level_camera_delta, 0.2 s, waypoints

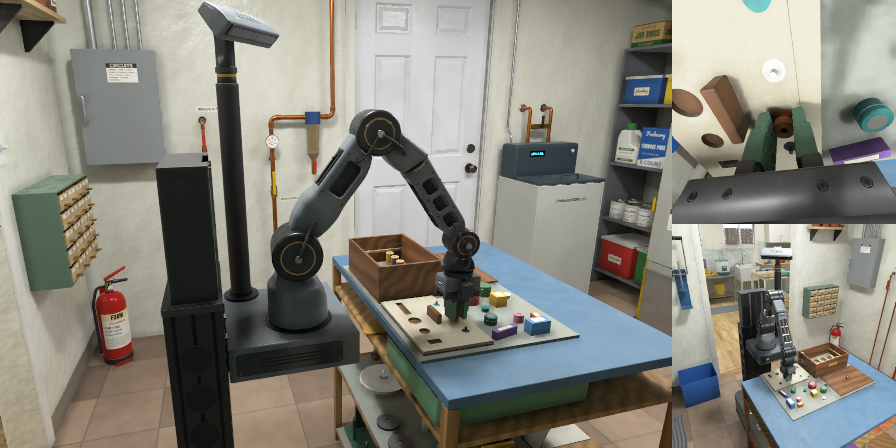R 296 516 1042, 0 100 0, 96 0 27, 20. Base. Camera 561, 0 26 96, 100 1 0

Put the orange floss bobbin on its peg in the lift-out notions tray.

R500508500500500500480 B500500500
